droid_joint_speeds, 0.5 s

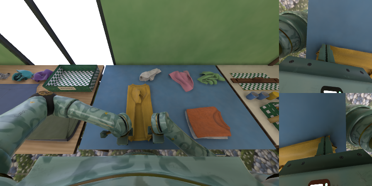R joints 9 17 -49 125 134 149 85, 251 -85 797, -2 1 -100, -100 -1 2, 3. L joints 65 26 -109 124 79 -99 47, 245 78 796, -1 1 -100, 100 0 -1, 3. Torso joints 344. Base. Head 0 54. Camera 135 0 1370, 58 0 -81, 0 -100 0

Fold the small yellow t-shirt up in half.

[0.08, 0.02, -0.04, 0.03, -0.02, 0.12, -0.02, 0.95, 0.05, 0.01, 0.02, 0.04, 0.06, -0.02, 0.03, 0.96, 0.000, 0.000, 0.000, 0.000, 0.00, 0.00]
